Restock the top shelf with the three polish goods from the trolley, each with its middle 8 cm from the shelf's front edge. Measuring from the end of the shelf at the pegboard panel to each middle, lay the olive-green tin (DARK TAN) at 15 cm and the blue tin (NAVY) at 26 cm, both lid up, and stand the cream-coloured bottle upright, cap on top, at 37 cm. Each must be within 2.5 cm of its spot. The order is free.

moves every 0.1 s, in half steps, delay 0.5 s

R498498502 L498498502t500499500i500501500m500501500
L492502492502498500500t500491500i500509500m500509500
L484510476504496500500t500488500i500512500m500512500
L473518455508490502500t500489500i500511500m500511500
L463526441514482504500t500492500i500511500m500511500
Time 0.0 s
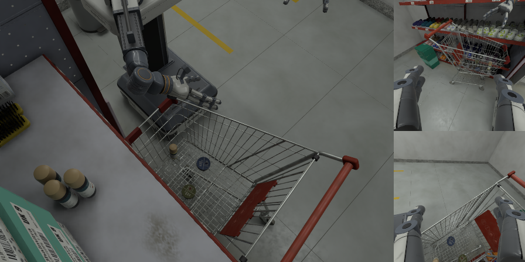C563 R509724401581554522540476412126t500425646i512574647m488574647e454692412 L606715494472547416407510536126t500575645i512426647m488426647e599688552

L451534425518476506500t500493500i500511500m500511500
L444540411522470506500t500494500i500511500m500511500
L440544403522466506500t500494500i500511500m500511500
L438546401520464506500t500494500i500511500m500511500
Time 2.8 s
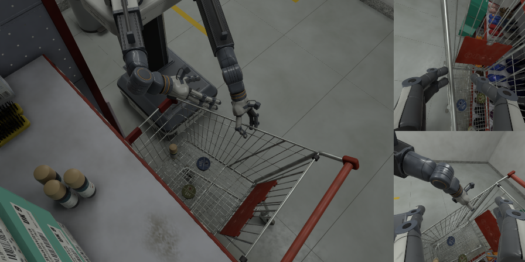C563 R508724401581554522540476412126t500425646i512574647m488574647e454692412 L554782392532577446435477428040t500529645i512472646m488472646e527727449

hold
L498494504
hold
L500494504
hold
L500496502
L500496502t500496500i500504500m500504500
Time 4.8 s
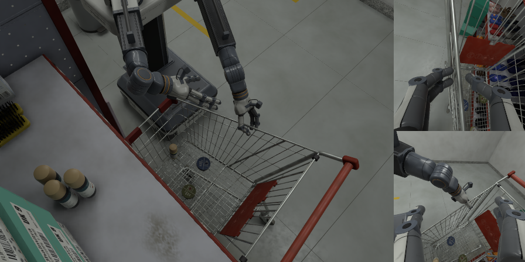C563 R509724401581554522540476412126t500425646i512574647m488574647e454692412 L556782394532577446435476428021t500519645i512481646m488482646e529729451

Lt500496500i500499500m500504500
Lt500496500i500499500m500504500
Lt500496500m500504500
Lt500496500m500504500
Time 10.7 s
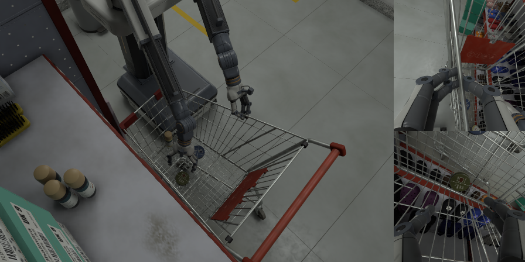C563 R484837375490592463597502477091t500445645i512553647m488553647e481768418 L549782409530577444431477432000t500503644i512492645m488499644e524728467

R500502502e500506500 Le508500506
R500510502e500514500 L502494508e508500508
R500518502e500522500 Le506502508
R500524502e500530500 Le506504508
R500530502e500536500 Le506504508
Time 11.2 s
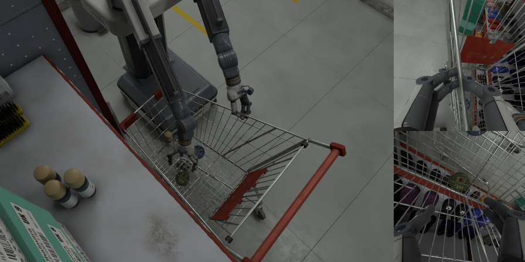C563 R484837375490592463597502477091t500445645i512553647m488553647e481768418 L549782409530577444431477432000t500503644i512492645m488499644e524728467

R500534502e500538500 Le508506508
R500534502e500538500 Le506504508
R500536502e500540500 Le506504508
R500534502e500538500 Le508506508
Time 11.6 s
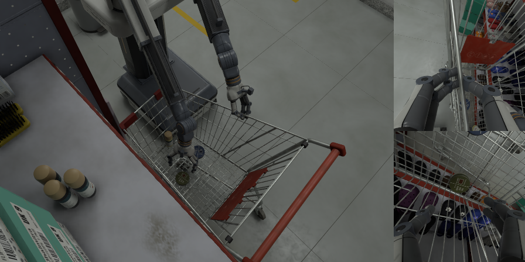C563 R484840375490592463597502477091t500445645i512553647m488553647e481770418 L549782409530577444431477432000t500503644i512492645m488499644e524729467

R500530502e500536500 Le506506508
R500524502e500530500 L502496508e506506508
R500518502
R500510502
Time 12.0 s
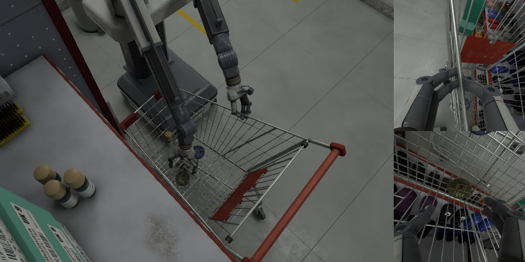C563 R484848375490592463597502477091t500445645i512553647m488553647e481778418 L549782409530578444430478432000t500503644i512492645m488499644e524730467

L502496508498504502500
hold
hold
R498514496t500502500
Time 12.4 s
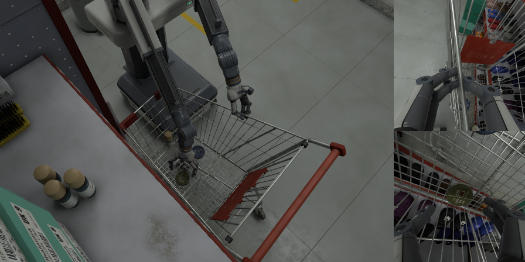C563 R484855375490592463597502477091t500445645i512553647m488553647e481785418 L549782409530577444431477432000t500503644i512492645m488499644e524731467

R498530490t500508500i500496500m500496500
R498538488t500503500i500497500m500497500
R496536490t500507500i500495500m500495500
R496530490t500497500i500500499m500500499
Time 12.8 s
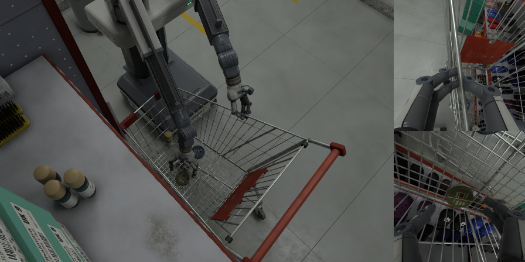C563 R484856375490592463597502477091t500445645i512553647m488553647e481787418 L549782409529577444430477432000t500504644i512492645m488499644e524731468

R496522490t500505500i500494500m500494500
R498514494t500497500i500501500m500501500
R498508498
R500502500
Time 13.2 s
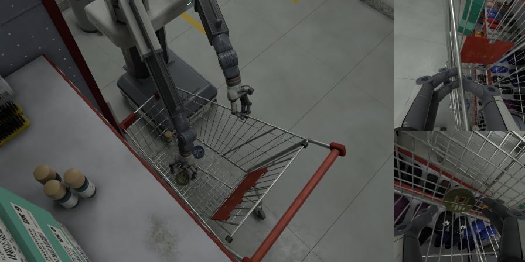C563 R484863373490592463597502477083t500450645i512551647m488551647e481792416 L549782409529577444430477432000t500504644i512492645m488499644e524731468

hold
hold
Ri500501500
hold
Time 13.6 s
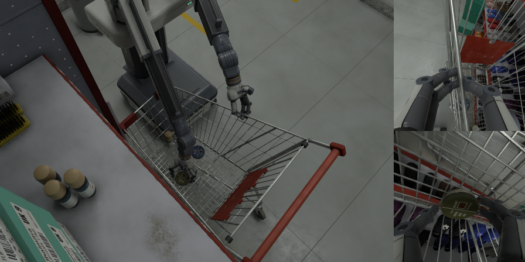C563 R483868371490592463597502477080t500451645i512548647m488548647e481797414 L549782409529577444430477432000t500504644i512492645m488499644e524731468

R498496502i500501500
Ri500501500
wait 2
Rt500509500i500492500m500492500
Rt500512500i500488500m500488500
Rt500511500i500488500m500488500
Ri500495500m500495500
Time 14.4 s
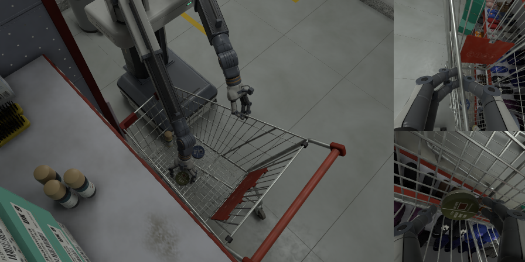C563 R483868371490592463597502477084t500449645i512550647m488550647e480798414 L549782409529577444430477432000t500504644i512492645m488499644e524731468

Rt500492500i500499500m500501500
Rt500504500i500492499m500492499
Rt500517498i500484498m500483498
Rt500531493i500474495m500474495
Ri500477495
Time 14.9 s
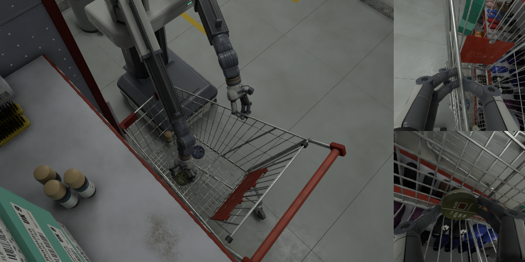C563 R483868371490592463597502477066t500458646i512541647m488541647e480798414 L549782409529577444430477432000t500504644i512492645m488499644e524731468

Rt500530493i500475495m500475495
Rt500527494i500477495m500477495
Rt500525495i500479496m500478496
Rt500523495i500480496m500479496
Rt500522496i500481497m500480497
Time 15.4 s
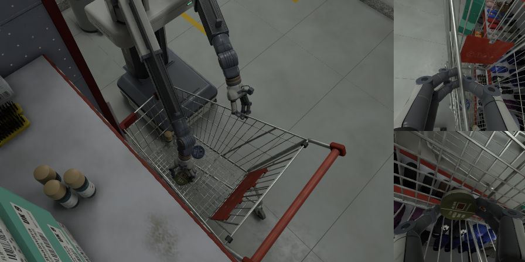C563 R483868371490592463597502477063t500458646i512537646m488537646e480798414 L549782409529577444430477432000t500504644i512492645m488499644e524731468

Rm500481497
R500486504t500522496
R500468510i500482497
R500444518498502500500t500521496
R498422524498504498500
R492400526498508498500
R486386526496510498500
R480376524496512498500
R476372524494514496500
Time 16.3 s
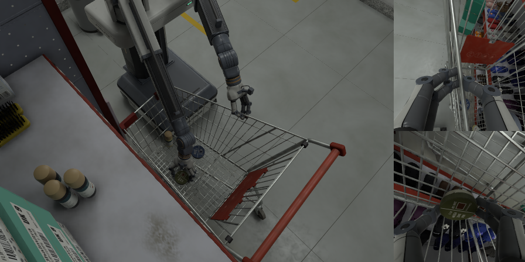C563 R483866372490592463597502477062t500458645i512537646m488537647e480796414 L549782409529577444430477432000t500504644i512492645m488499644e524731468

R472370521494516496500
R470370519494516496500
R470370517494516496500
R470372519494516496500
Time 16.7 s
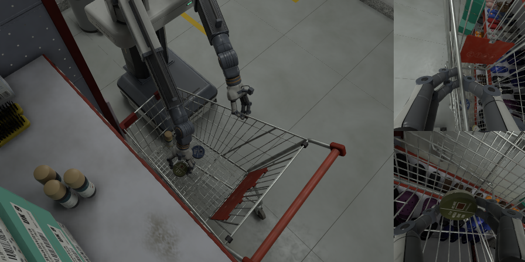C563 R481847377489592462596500473062t500457645i512537646m488537647e478779421 L549782409529577444430477432000t500504644i512492645m488499644e524731468

R472374519496516498500
R472374519496514498500
R470372519496514498500
R468370519496514498500
